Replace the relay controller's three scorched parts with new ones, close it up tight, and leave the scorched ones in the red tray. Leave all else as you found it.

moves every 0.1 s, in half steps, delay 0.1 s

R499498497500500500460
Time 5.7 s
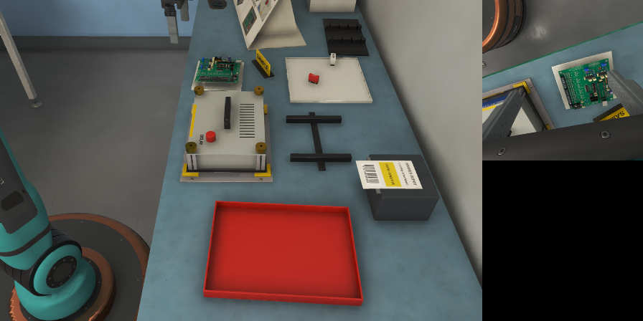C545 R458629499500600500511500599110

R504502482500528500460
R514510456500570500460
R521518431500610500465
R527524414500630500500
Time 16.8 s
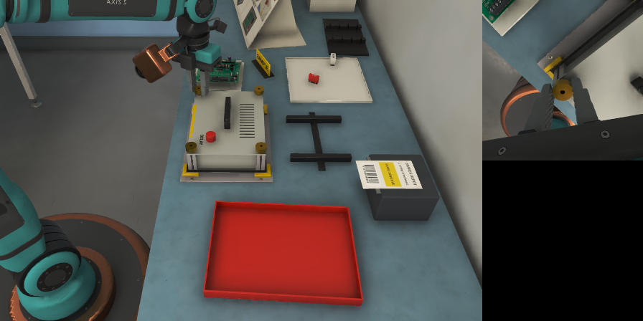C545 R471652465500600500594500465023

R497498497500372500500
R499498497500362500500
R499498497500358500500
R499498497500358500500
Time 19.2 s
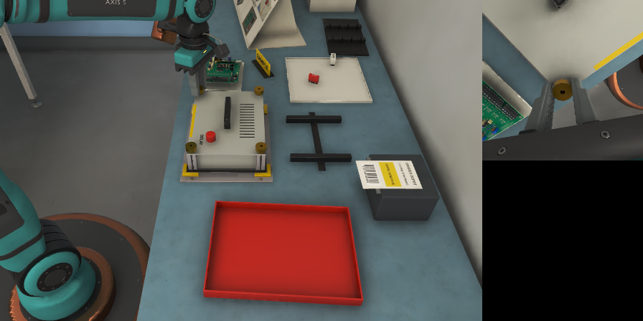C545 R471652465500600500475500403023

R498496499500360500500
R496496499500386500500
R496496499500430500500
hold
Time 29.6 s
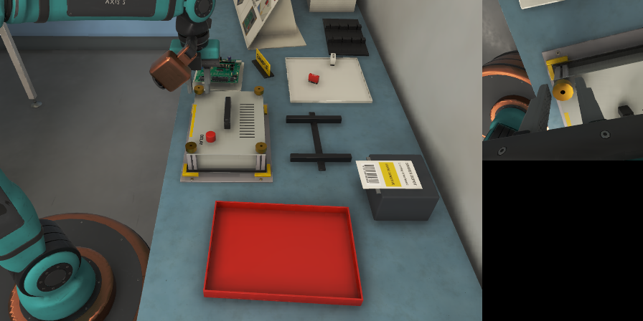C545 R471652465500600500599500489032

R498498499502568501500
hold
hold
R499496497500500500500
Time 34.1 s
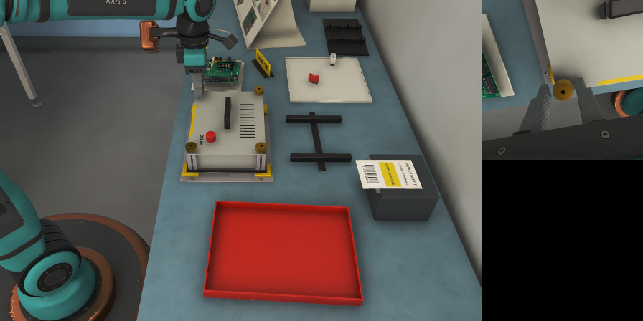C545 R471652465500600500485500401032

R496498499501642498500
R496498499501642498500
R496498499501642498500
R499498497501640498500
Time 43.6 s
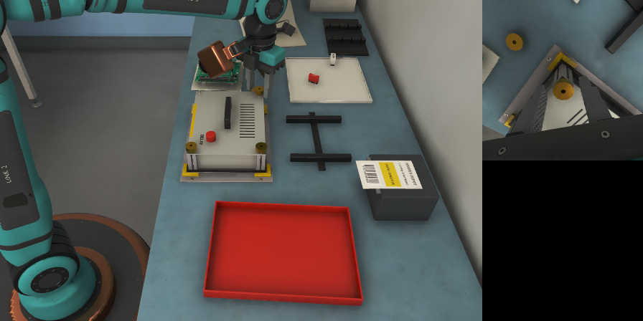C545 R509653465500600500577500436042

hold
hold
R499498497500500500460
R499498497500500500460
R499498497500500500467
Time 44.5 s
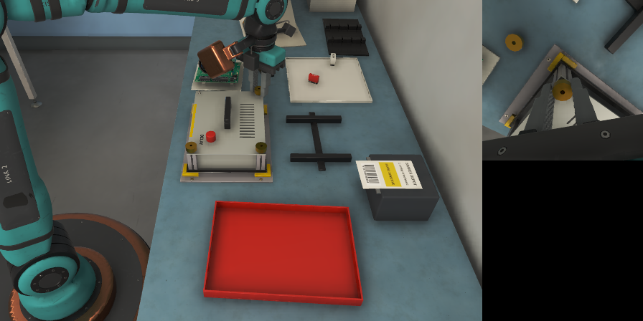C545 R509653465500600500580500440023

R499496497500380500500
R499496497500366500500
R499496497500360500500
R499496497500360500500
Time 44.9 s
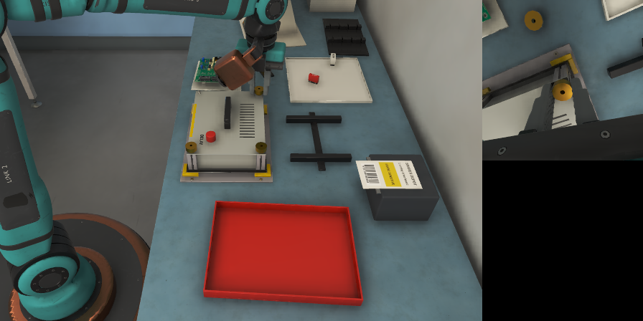C545 R509653465500600500600500492023

R499496497500360500500
R499496497500360500500
R499496497500358500500
R499496497500358500500
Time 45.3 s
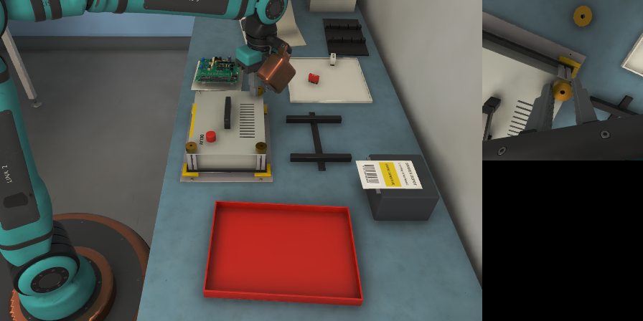C545 R509653465500600500575501566023

R499496497500358500500
R499496497500360500500
R499496497500360500500
R499496497500360500500
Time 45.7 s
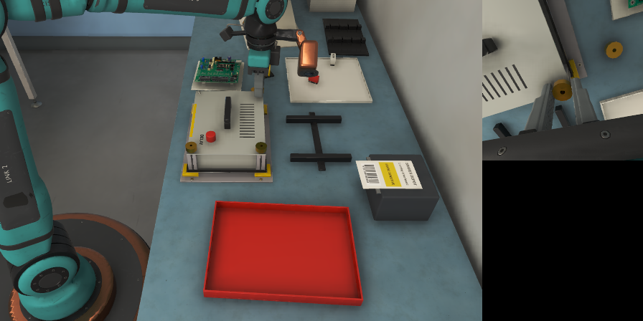C545 R509653465500600499493501600023

R499496497502358501500
R499496497502358501500
R499496497500358500500
R499496497500358500500
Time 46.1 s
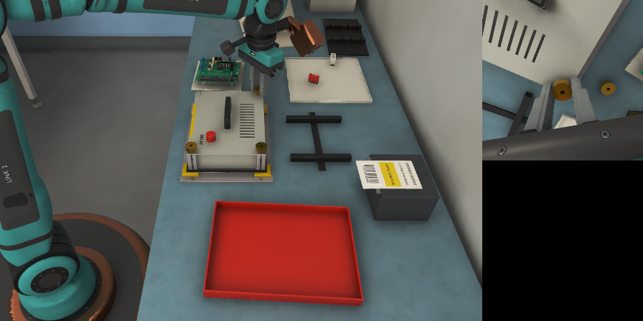C545 R509653465500600499430501571023

R499496497500360500500
R499496497500360500500
R499496497500360500500
R499496497499358502500
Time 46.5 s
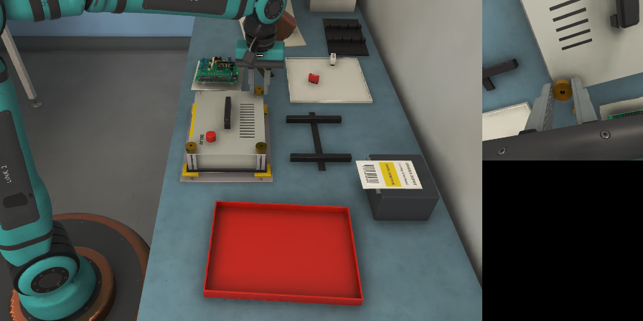C545 R509653465501600500400501498023

R499496497499358502500
R499496497500358500500
R499496497500360500500
R499496497500360500500
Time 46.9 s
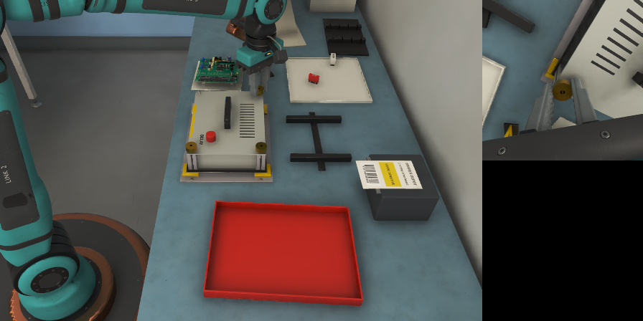C545 R509653465501600500441501419023

R499496497500360500500
R501496498500368500500
R501496498500408500500
R501496498500452500500
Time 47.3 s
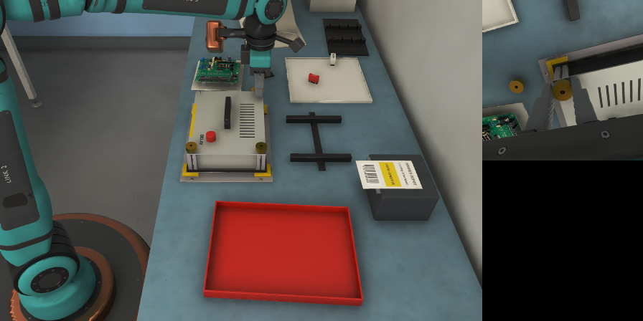C545 R509653465500600500507500400023

hold
hold
R499496497500500500500
R499496497500500500510
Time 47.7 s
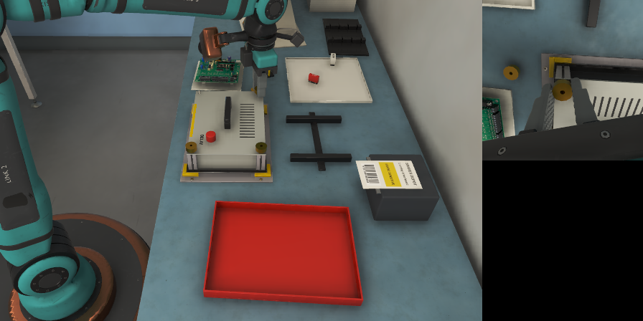C545 R509653465500600500528500404023

R499496497500522500509
R498496499500558500500
R498496499500596500500
R498498499500622500500
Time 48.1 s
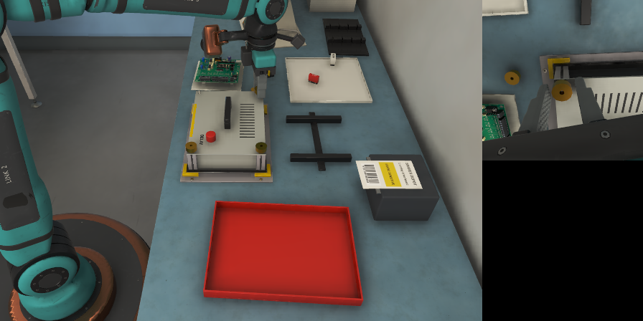C545 R509652465500600500503500400032

R499498497500634500500
R498498499500640500500
R498496499500640500500
R498496499500640500500
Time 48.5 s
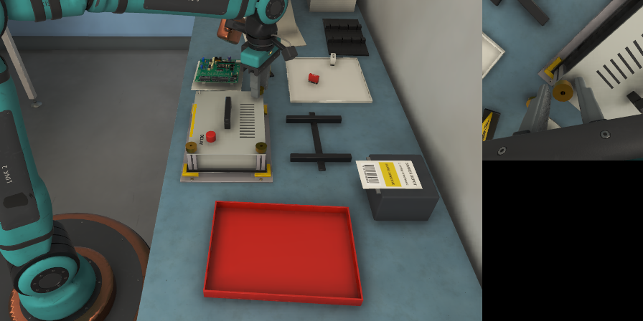C545 R509652465500600500432500427032

R499496497501640498500
R497498497501642498500
R497498497501642498500
R496498499500642500500
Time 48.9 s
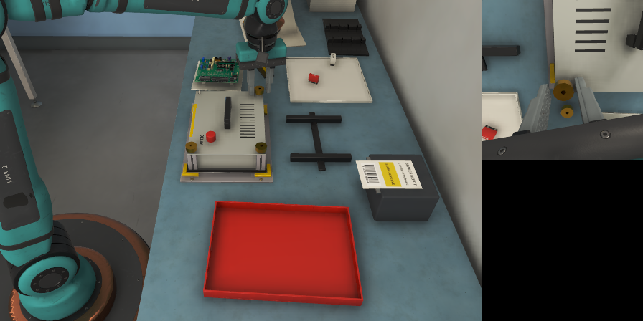C545 R509652465500600500400500499032

R498496499500640500500
R498496499500640500500
R498496499499640497500
R498498499498642499500
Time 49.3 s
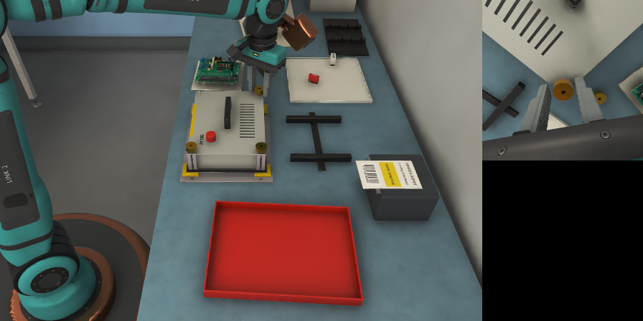C545 R509652465500600500431500572032

R498498499498642499500
R498498499500642500500
R499496497501640498500
R497496497500640500500
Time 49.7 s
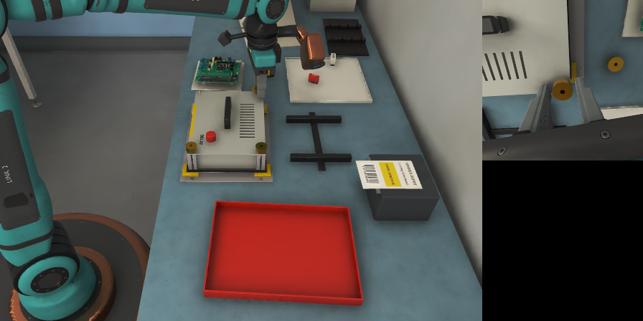C545 R509652465500600500505500600032

R499498497500640500500
R498498499500642500500
R498498499498642499500
R498496499500640500500
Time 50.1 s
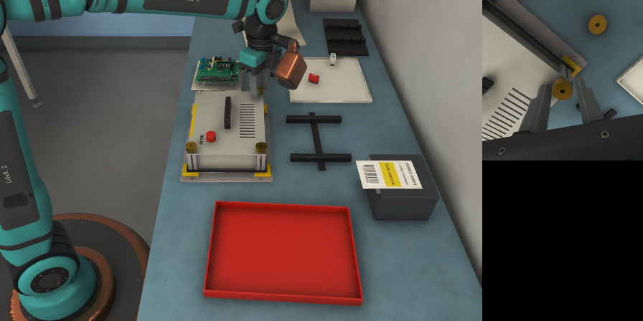C545 R509652465500600500576500565032

R498496499499640502500
R498498499500640500500
R498498499499642502500
R498498499500642500500
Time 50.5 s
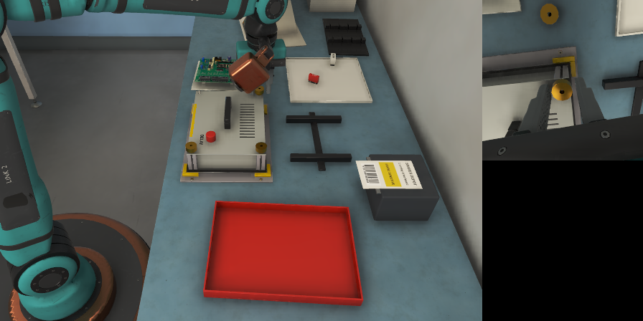C545 R509653465500600500600500490032

R499496497500628500500
R499496497500586500500
R497496497502544501500
R498498499
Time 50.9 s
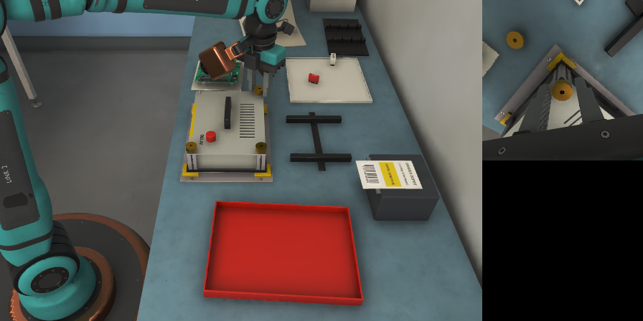C545 R509652465500600500578500437032

hold
R498498499
R498498499500498500468
R497496497500474500500
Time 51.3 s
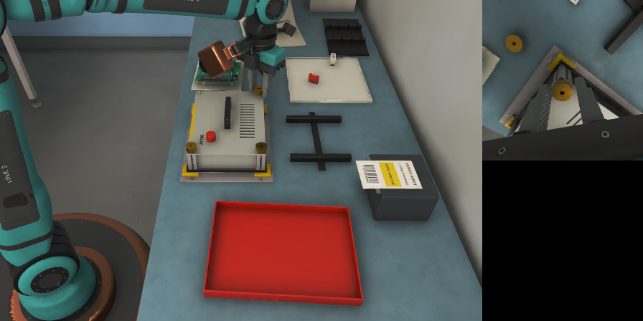C545 R509653465500600501577500436028

R496496499500438500500
R498496499500402500500
R498496499500376500500
R498496499500364500500
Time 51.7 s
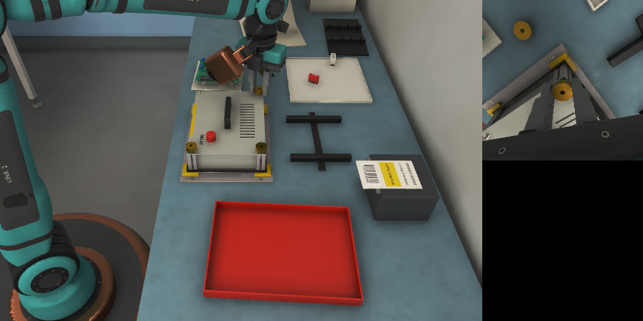C545 R509652465500600500597501476023

R498496499500360500500
R499496497500360500500
R499496497500360500500
R499496497501358498500
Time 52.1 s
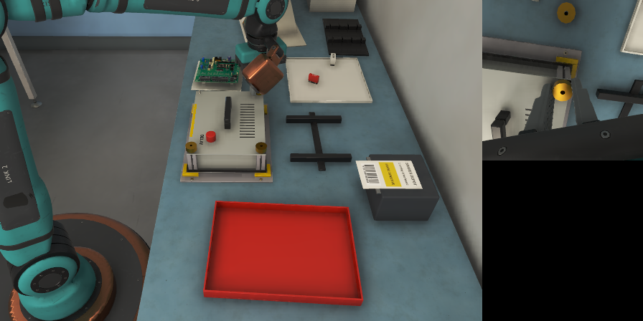C545 R509652465499600500589501545023

R498496499501358498500
R498496499501358498500
R498496499500360500500
R498496499500360500500
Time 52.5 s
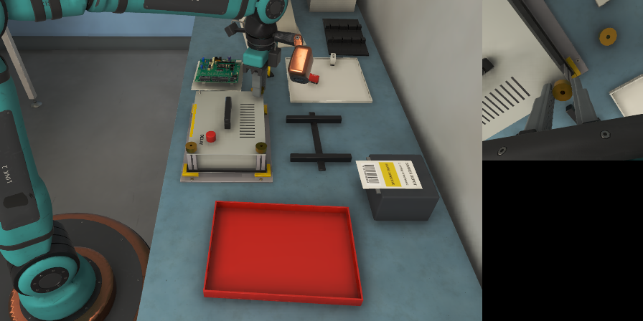C545 R509652465500600500529500596023

R498496499500360500500
R498496499500358500500
R498496499500358500500
R498496499502358501500
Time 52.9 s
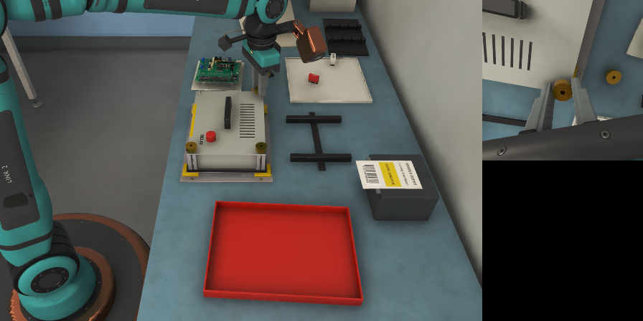C545 R509652465500600499442501581023

R498496499502360501500
R498496499502360501500
R498496499502358501500
R498496499502358501500
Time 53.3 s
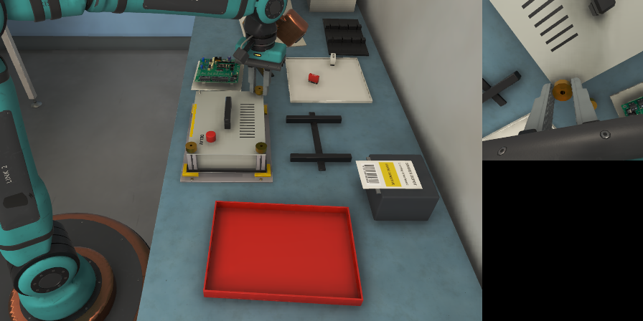C545 R509652465500600499403500524023

R498496499502358501500
R498496499502360501500
R498496499500360500500
R498496499499360502500
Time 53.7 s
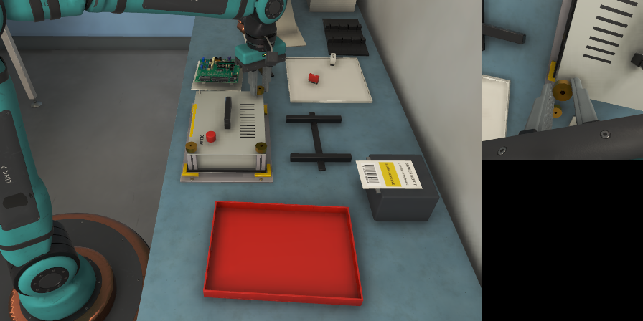C545 R509652465501600500422500438023

R498496499499358502500
R498496499499358502500
R498496499499358502500
R496496499499376502500
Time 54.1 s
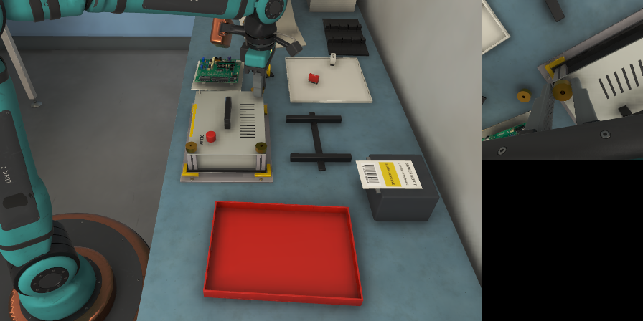C545 R509652465500600500492500400023

R496496499500418500500
R496496499500460500500
hold
hold
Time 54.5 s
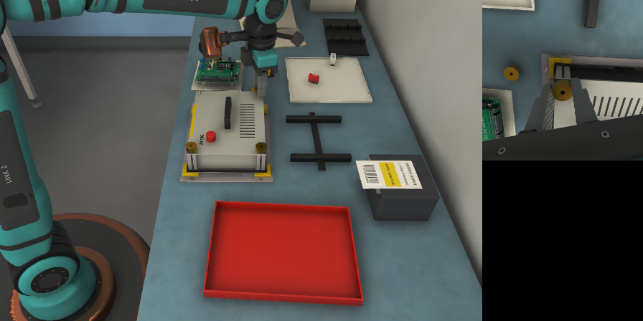C545 R509652465500600500528500404023

hold
R498496499500536500510
R498496499500574500509
R498496499500612500500
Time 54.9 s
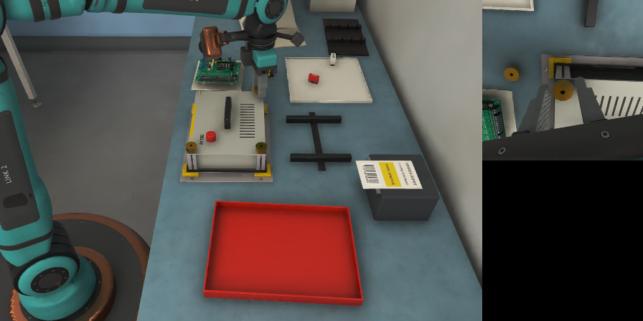C545 R509652465500600500513500401032

R499498497500630500500
R497498497500638500500
R497498497500640500500
R498498499500640500500
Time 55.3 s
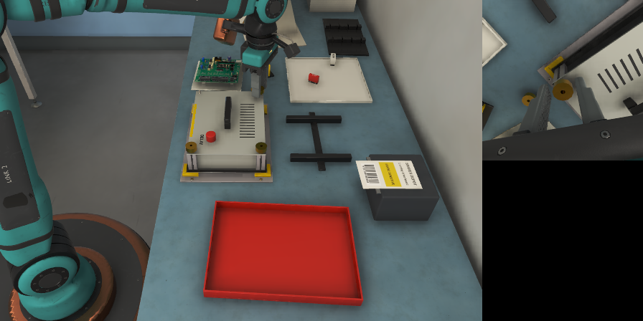C545 R509652465500600500441500419032

R498498499500640500500
R498498499501642498500
R499496497501642498500
R499496497501642498500
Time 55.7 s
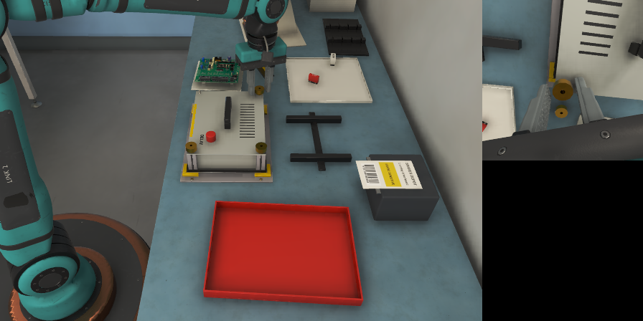C545 R509652465500600499401500487032

R498496499501640498500
R498498499501640498500
R496498499500640500500
R496498499500642500500
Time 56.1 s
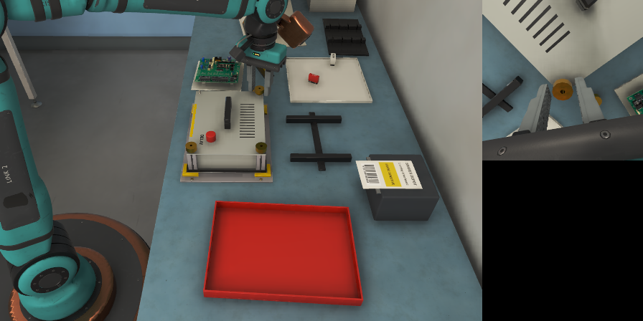C545 R509652465500600500416500555032

R498498499500642500500
R498498499500640500500
R498498499498640499500
R499496497498640499500
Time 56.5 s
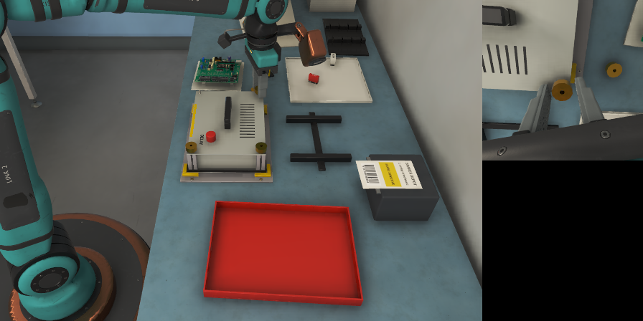C545 R509652465500600500482500598032

R499496497498642499500
R498496499500642500500
R496498499500642500500
R498498499500640500500
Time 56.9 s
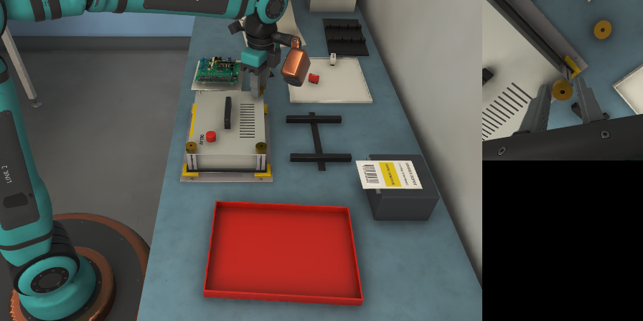C545 R509652465500600500567500574032

R498498499500640500500
R499498497500640500500
R499498497500640500500
R499498497499642502500
